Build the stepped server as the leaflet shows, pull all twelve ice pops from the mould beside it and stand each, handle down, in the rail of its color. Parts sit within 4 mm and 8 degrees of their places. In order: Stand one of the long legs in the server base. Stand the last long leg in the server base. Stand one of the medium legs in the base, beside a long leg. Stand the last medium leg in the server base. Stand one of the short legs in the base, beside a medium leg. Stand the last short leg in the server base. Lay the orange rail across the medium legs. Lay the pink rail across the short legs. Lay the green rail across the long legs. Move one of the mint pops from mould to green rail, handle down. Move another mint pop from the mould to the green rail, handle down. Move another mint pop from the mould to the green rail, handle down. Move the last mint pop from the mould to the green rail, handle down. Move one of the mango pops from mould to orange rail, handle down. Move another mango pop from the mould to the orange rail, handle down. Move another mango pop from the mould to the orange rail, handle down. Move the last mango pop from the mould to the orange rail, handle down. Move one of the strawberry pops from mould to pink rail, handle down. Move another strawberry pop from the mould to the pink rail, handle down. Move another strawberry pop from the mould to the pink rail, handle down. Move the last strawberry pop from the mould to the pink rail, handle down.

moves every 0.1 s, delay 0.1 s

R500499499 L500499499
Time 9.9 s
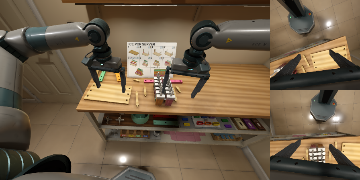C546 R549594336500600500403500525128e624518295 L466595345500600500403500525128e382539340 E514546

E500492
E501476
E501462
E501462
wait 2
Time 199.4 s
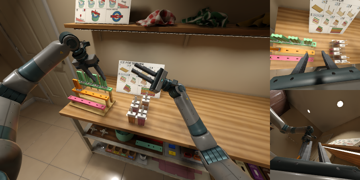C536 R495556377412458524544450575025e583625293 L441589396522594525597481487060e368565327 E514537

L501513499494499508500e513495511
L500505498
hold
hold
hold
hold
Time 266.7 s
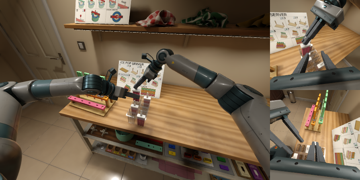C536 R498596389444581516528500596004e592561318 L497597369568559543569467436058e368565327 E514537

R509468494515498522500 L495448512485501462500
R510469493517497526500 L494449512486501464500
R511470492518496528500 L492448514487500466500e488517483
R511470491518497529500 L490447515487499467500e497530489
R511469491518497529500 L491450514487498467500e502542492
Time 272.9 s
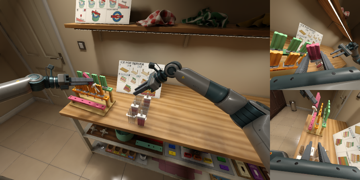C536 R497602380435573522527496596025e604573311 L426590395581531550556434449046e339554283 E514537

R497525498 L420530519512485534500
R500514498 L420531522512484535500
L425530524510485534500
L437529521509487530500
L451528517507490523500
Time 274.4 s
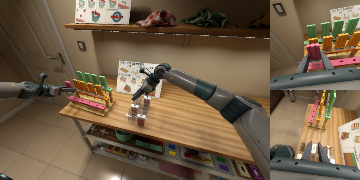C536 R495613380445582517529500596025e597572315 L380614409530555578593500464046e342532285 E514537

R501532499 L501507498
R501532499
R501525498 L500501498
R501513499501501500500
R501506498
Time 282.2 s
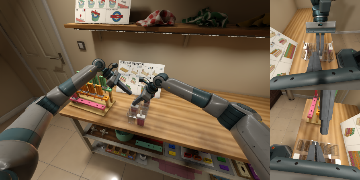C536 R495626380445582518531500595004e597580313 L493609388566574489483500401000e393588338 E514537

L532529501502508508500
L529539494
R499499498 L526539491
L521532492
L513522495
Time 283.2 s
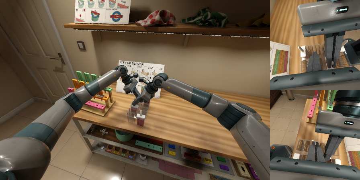C536 R495626380445582518531500595004e596580313 L511630388553583482469500405000e413592344 E514537

R500497499 L499514497500500501500
R500493499
R500489499 L499514497
R500485499
R500483499
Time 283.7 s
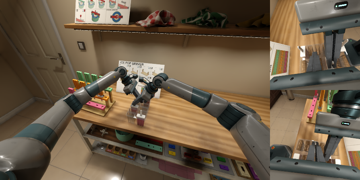C536 R495626380446582518531500595004e596580313 L511630389555581483469501405000e413593344 E514537

hold
R501497499
hold
hold
hold
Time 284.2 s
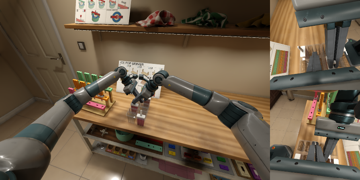C536 R495622380446582518531499595004e596578314 L511631389555581483469501405000e413593345 E514537

hold
hold
R501500501
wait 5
L499513498
L499512498
L499511498
hold
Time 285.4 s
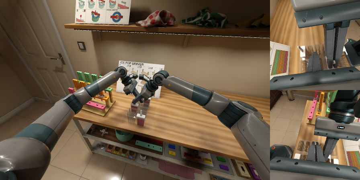C536 R495622381445582518531500595004e596578314 L511631389555581482469501405000e413593345 E514537

R500498500 L499509498
R500491500 L499505498
R500481500 L499498499
R501463500 L498488500
R501448499 L494477502
R501442497 L486462504
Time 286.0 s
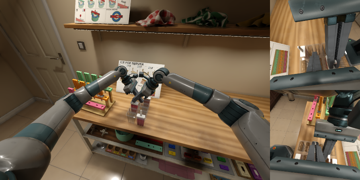C536 R495617380445582518531500595004e596575314 L511630389554582482469499405000e413592344 E514537

R500445496500500500500 L476453506
R501454494498500501500 L471450507501499498500
R503463490496501503500 L472454506501498494500
R508473478489503508500 L477462502502495486500
R513482463482506514500 L482469498504493477540
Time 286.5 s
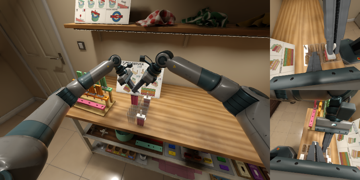C536 R495596379445582517532502595004e596562316 L502612392555582483470501405000e407583346 E514537

R517488451475508520500 L486475494505490470540
R520492448471509523500 L487478491506488465540
R519491457469509524500 L487478490506487462524
R517488474468510525500 L486478491507487461500
R514483498469510524500 L484477491507487460500
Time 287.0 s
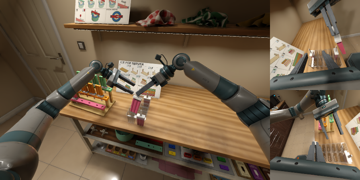C536 R501590362425567499536542583004e610573307 L495601390585552498488517402065e385596331 E514537

R511480520470510524500 L483477492506487460500
R506476539471511524500 L481478492506487460500
R500474552471512524500 L480478491506486461500e521575441
R492473559470513525500 L478478491506486461500
R484475560470513525500 L476477490506486461500
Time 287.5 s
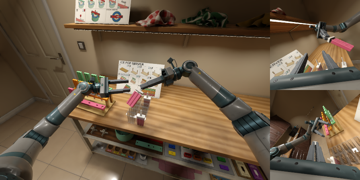C536 R505581370406532489523584549004e608585306 L488591387598497519519524405065e379621306 E514537

R477479556472513524500 L475477490507487460500
R474482550475512522500 L476479490507487462500
R478487538480510518500 L481481492506489467500
R484492526486507512500 L488482495504491474500
R492495514493505507500 L498484499502494483500
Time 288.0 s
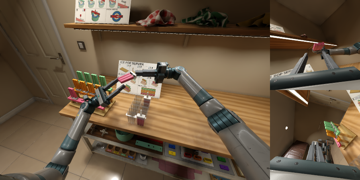C536 R497572394400496500496599510004e588589313 L477582383577446533547514413065e406649284 E514537

L506485502
L507490502
R499499498500500500500 L505494501
hold
hold
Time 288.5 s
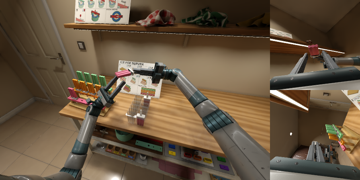C536 R495571398401490505490599504004e585591313 L477576384566434536553508416065e418653282 E514537

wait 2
R501498498
R501497497 L501500499
R501497496 L501500500
L501500500
hold
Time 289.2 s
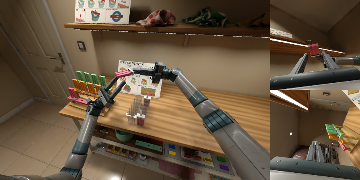C536 R494571397401490504490599504004e585591313 L478577384566434536553508416065e419654282 E514537

hold
L504495501501500500500
L509491504
L517483508
L522478511501500501500
L521478510
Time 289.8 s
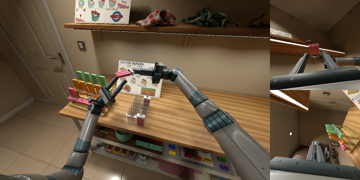C536 R495571397401490504490599504004e586591313 L480575386566434535553509416065e420653285 E514537

L517483507
R501498498 L509490503
hold
hold
L501499498500500500492
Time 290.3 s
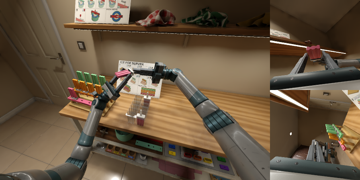C536 R495571397401490504490599504004e586591313 L486568389567434535553510416065e422650292 E514537

hold
L501499499
hold
L501498499500500500486
hold
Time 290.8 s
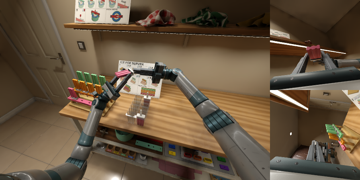C536 R495571397401490504490599504004e586591313 L486569389567434535553509416057e422650292 E514537

hold
hold
R500499498500500500521 L500499498
R499499497
L499498498
R500499498 L498498497
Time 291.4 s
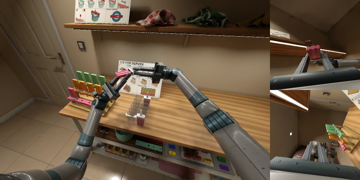C536 R494571397401490504490599504025e586591313 L486569389567434535553509416046e422650292 E514537

R507499503 L493498494
R515500507 L488498491
R521503510503499498500 L481497491502500502500
R522507509507497495500 L476495494504501506500
R519512505514495488500 L471495503508502513500
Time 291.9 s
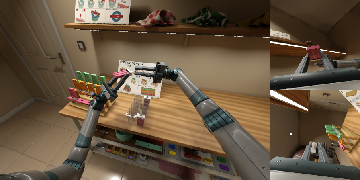C536 R498572399401491504491599504025e585589314 L483568387567435535553510416046e419651290 E514537

R515519500521492482500 L467498512508502520500
R513524497526491478500 L463509512501497526500
R513527495529489476500 L460521505492491530500e412461490
R514528494530489475500 L458531496483485530500e408462468
R515527493531489474500 L458536489478482529500e414458459
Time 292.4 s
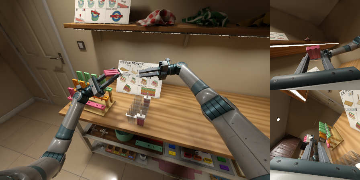C536 R505581400401515494513593533025e580575319 L468571390583456534549528417046e393639294 E514537

R516528494530490474500 L460537487477481527500e422454459
R516527497529490475500 L462537486477481525500e434451465
R516527499528490476500 L460537486476481523500e447453472
R516527500529489475500 L455539487474479523500e458457479
R517528500530489475500 L447538491472477522500
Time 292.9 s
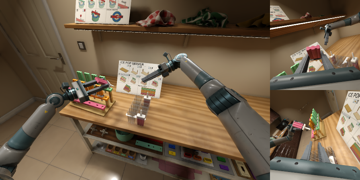C536 R511593400416553495534560572025e584567320 L451587386578506563560524423046e360620278 E514537

R517527500531489474500 L440538496471476521500
R517527500529490476500 L432534505471475517500
R515526501525491479500 L425529515472474512500
R511525500518493486500 L421522526475475506500
R506523500510496492500 L422516535478476501500
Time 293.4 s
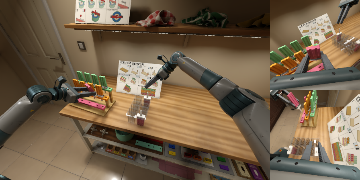C536 R518605401440579513534511593025e596565316 L425603387546552572578514439046e348603276 E514537

R503518499 L431513536483480498500
L443513532487483498500
L461515521492488498500
L479517510495493499500
L493515502
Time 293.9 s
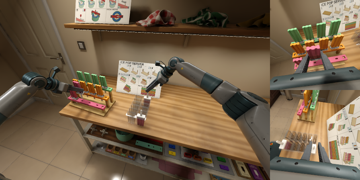C536 R520612401446582518531500595025e598568315 L397610401527570566592501462046e346592283 E514537

R501499498
hold
hold
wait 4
R500499499
hold
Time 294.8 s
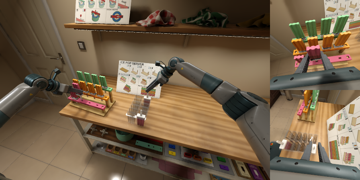C536 R520612401446582518531500595025e598568315 L395614402525571566593500464046e346593283 E514537

hold
hold
R501505498 L501501498501501500500
R501513498500501500500 L501504497
R501525499 L501506497
R501532499 L501507498
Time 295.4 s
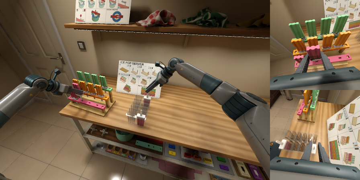C536 R519614401446582518532500595025e598569315 L395615402526571566593500464046e346594283 E514537

R501531499
R501525498
R501513499501500500500
R501506498
hold
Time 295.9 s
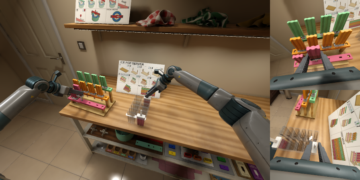C536 R519626401446582518532500595025e597575314 L396617402526571566593500463046e347595282 E514537

hold
hold
R501498499500500500474 L500505499
L500513498
L501523498
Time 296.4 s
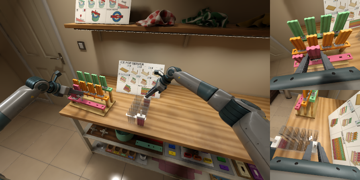C536 R520626401446582518532500595006e597575314 L395618402526571566593500463046e347595282 E514537

L501527498
L501525498
L501518498
L501509498
hold
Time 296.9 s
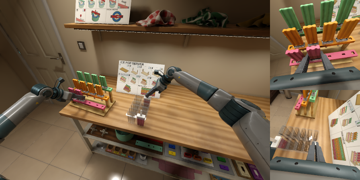C536 R520626401446582518532500595004e597575314 L396628401526571566593500463046e348601279 E514537

hold
hold
L500498498500500500514
hold
L500497498
L500496497
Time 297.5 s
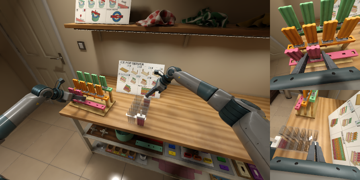C536 R520626401446582518532500595004e597575314 L396629401526571566593500463060e349601279 E514537

L499492494
L497488489
L495479482
L495474474499500501500
L503478469495500502500
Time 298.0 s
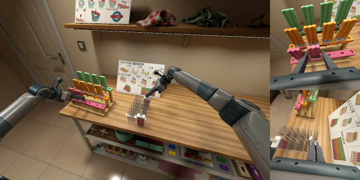C536 R519626401446582518532500595004e597575314 L394626398526571566593500463060e347599277 E514537

L516487467491501502500
L537495471488504501500
L553497476487507499460e496468528
L560495483489510498460e496461533
L559492488491511496460e502471535
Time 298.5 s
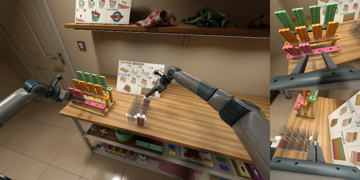C536 R520626401446582518532500595004e597575314 L404620387527578556592497460049e344591278 E514537

L557491492493512494480
L562489494493514493500
L570487495493516492500
L577485496494518492500
L581485497495518494500
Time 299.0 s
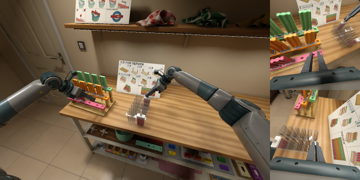C536 R520626401446582519532500595004e597575314 L429617383542582540582485445012e349588294 E514537

L582485499497519497500
L582486500498518499500
L581488502500518503500
L580491503501518506500
L578492505504518510500
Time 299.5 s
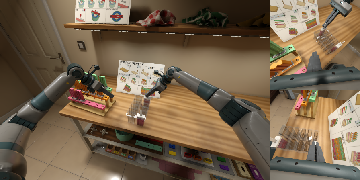C536 R519626401446582518532500595004e597575314 L464612383553582523564478427000e372598319 E514537

L577494508506517512500e578494553
L575497509508516513500e578491546
L572501509508515513500
L559508508506512511500
L544516507504508507500
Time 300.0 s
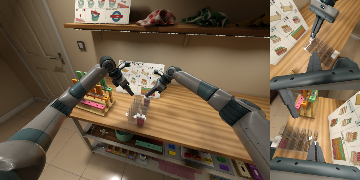C536 R519626401446582518532500595004e597575313 L496610386544588516546494411000e404596340 E514537

L530529507
L523538508502501501500
L518539506
L514531504501500500500
L508523502
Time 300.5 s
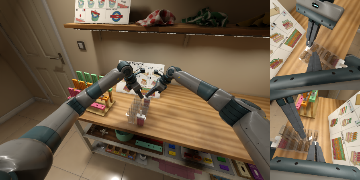C536 R519626401446582519532500595004e597575313 L511623390538591517539500408000e417598343 E514537

L503518500
L500517498
L499517497
R500495498 L499514496
R500491499 L499514496
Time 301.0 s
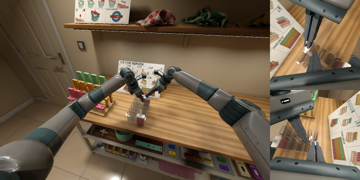C536 R519626401446582518532500595004e597575314 L513630391539590518540501408000e418602341 E514537

R500487499
R500484500
R500484499
hold
R501499500
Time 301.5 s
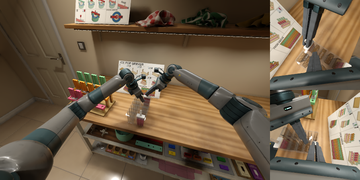C536 R519622401446582519532500595004e597573315 L513630391540590519540502408000e417603341 E514537

hold
hold
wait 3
R500500501
hold
hold
